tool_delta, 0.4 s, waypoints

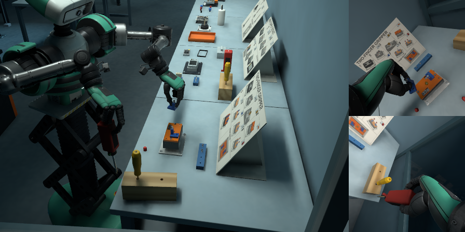R -203 589 816, -14 95 -28, 90 0 -43, 37, tips 13 18 124, 22 70 125, 7 71 126, -10 43 56, -21 37 54. L 2 690 1130, 1 100 -2, -92 2 40, 0, tips 15 -35 124, 16 -57 126, 7 -44 66, -9 -40 59, -20 -38 54. Base. Camera 883, 0 55 83, 100 0 0

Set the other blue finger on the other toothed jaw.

R500500499500500500485t501517497i500493499m499490497r500500500l501500500 L497503563499498469500t501488496i502511496m500500500r500500500l501500501 B500500500
